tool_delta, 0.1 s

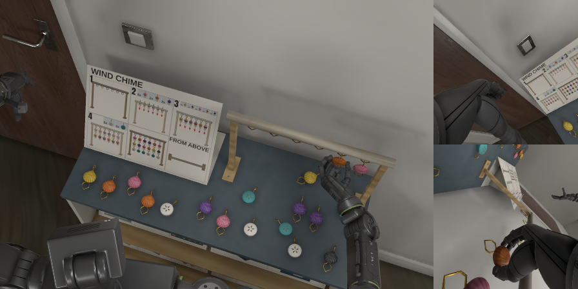R 328 1423 652, 30 0 95, -95 0 30, 34, tips 13 15 104, 20 62 106, 5 62 106, -9 36 47, -18 35 42. L -466 1217 726, 0 100 0, -15 0 -99, 81, tips 13 10 103, 18 -89 104, 3 -90 105, -11 -90 102, -24 -88 86. Base. Camera 2455, 0 90 44, 100 0 0

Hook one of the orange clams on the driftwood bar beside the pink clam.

R506500504500500500485t501516497i499492499m500492498r500500500l500500500 L500500500 B500500500
